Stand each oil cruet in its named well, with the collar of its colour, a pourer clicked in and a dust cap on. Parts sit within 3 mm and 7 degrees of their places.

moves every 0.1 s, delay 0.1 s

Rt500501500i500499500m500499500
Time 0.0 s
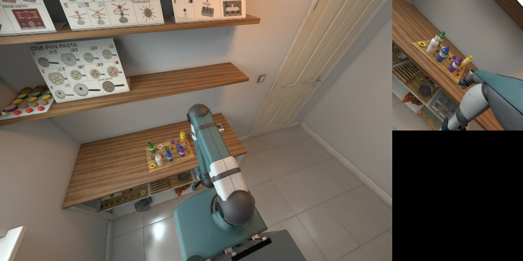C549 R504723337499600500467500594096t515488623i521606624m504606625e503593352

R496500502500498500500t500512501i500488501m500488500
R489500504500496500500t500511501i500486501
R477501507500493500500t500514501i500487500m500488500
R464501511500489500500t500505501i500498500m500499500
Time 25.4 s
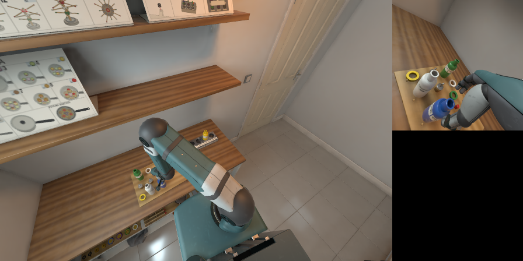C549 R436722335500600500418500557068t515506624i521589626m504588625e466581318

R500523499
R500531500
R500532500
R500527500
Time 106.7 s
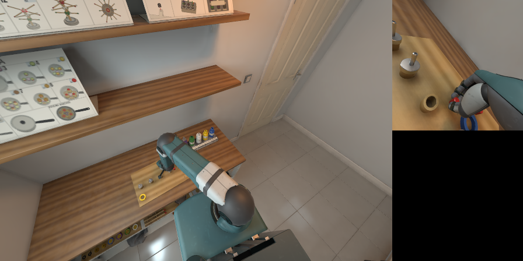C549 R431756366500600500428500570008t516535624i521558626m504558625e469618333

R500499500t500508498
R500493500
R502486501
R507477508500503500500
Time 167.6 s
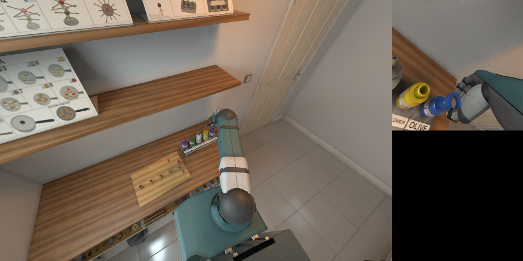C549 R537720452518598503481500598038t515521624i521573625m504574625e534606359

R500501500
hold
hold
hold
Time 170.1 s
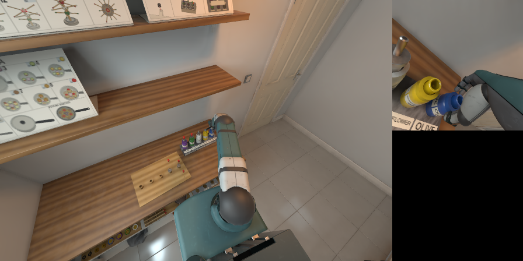C549 R537730452518598504480500598052t515513624i521580625m504581625e534616359

R500492500i500502500
R500483499t500499500
R497475494
R493473485
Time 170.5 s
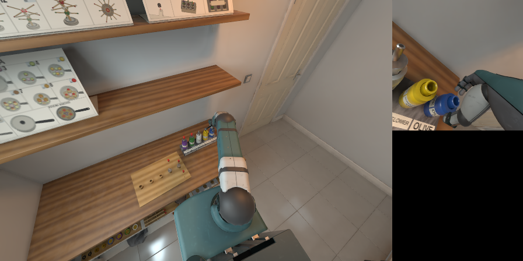C549 R537726451518598504480500598056t515511624i521582625m504583625e534613359

R487480471500499501500
R482491458499498501500
R479499451499498501500
R477504450499498502500
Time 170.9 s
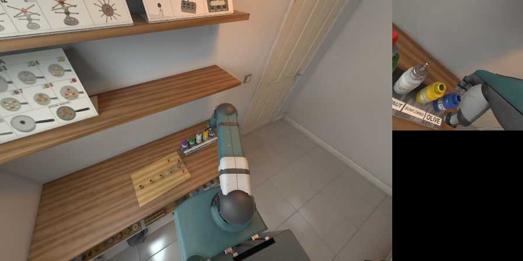C549 R530719438517598504478499598056t515511624i521582625m504583625e532596357

R474507451499498502500
R471508453499497502500
R467508456499496502500
R464507459498496503500
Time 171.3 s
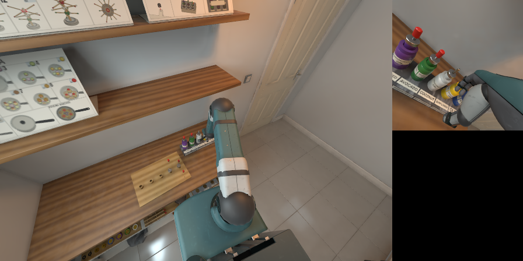C549 R519721417514599505475499597056t515511624i521582625m504583625e526588355

R460507462498495503500
R457508464499494503500
R455508466499494503500
R454507467498493503500
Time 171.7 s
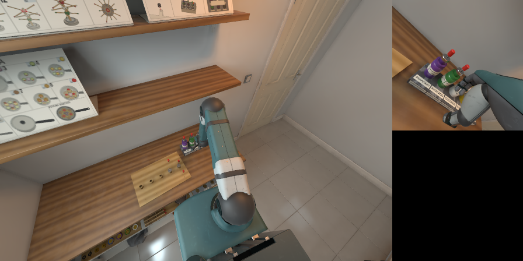C549 R502724401509599504467499594056t515511624i521582625m504583625e516586353

R454507468498493503500
R454507467498493503500
R453507467498492503500
R453507468499491503500
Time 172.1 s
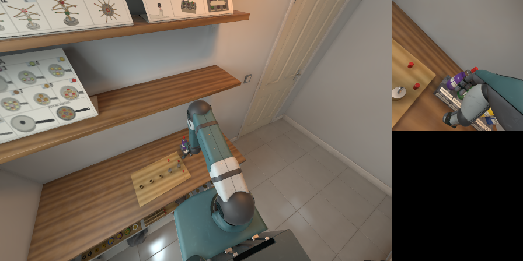C549 R483727388505600502457500590056t515511624i521582625m504583625e503587350

R453507468499491502500
R453507467498490502500
R454508467498490502500
R454510467499490502500
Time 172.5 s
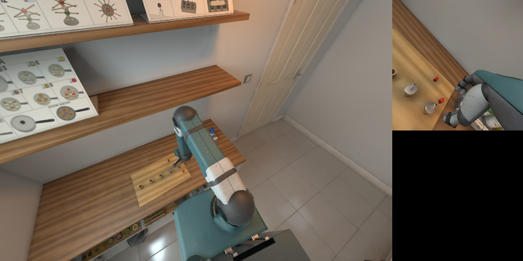C549 R464730374502600501445500583056t515511624i521582625m504583625e489590344

R457516470499490501500
R463521473499491501500
R476521482500494501500
R489518491
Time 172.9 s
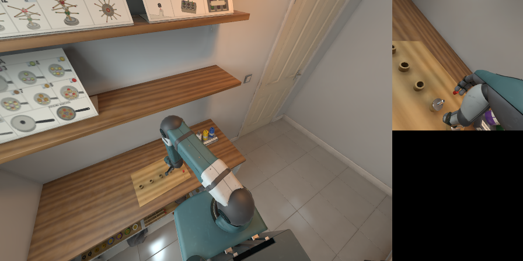C549 R448738363500600500434500575056t515511624i521582625m504583625e477596337

R496511497
hold
R499500499500500500500
hold
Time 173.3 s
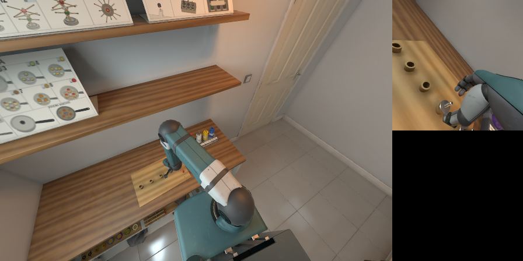C549 R446742361500600500433500574056t515511624i521582625m504583625e474601336

hold
hold
R500506500t500505500i500495500m500495500
R500513500
R500520500t500505500i500495500m500495500
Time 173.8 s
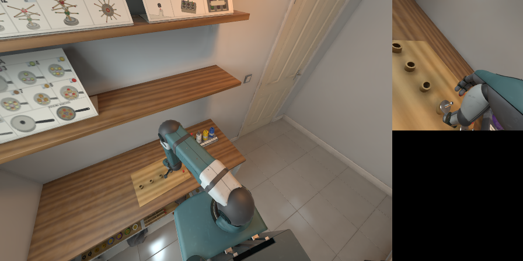C549 R446742361500600500433500574054t515512624i521581625m504582625e474602336

R500524500i500498500m500499500
R501520499t500507499i500496499m500498499
R501513499t500502500i500498500m500499500
R500506500t500506499i500495500m500497500
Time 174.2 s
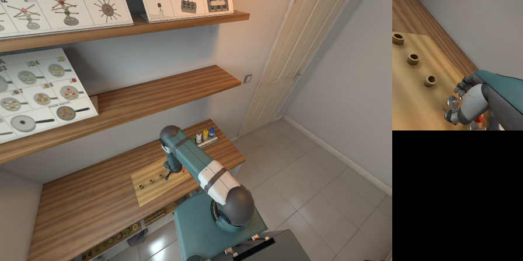C549 R446751361500600500433500574044t515518624i521576625m504577625e473611337

Rt500497501i500502501m500500501
Rt500497500
Ri500503500m500501500
Rt500506500i500493500m500494500
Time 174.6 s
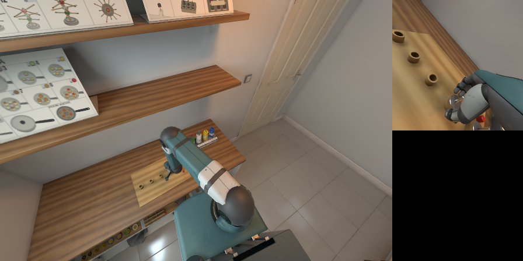C549 R446753361500600500433500574042t515519624i521575626m504576626e473612337

Rt500512500i500487500m500487500
Rt500512500i500488500m500488500
Rt500501500i500498500m500499500
Rt501506498i499497498m500500498
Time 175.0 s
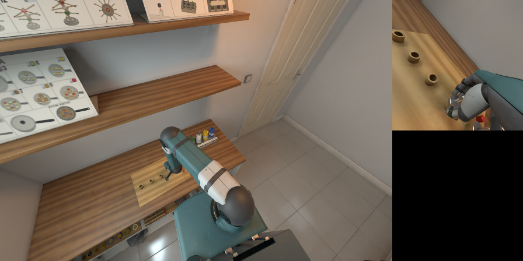C549 R446753361500600500433500574026t515525625i521567626m504567626e473612337

Rt501513496i499493497m501498498
Rt501515496i499490497m501495498
hold
Rm500495499
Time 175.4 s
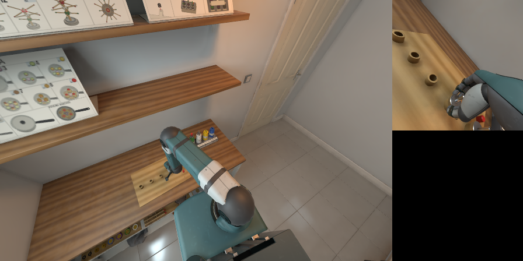C549 R446753361500600500433500574025t515527624i521567625m504568625e473612337

hold
hold
R500492500
R501483500
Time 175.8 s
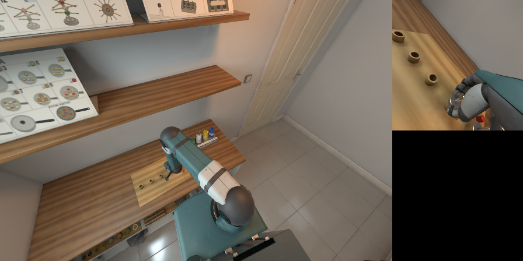C549 R446753361500600500433500574025t515527624i521566625m504567625e473612337

R504470503
R510460507500502500500
R520461516500506500500
R531468524500509500500
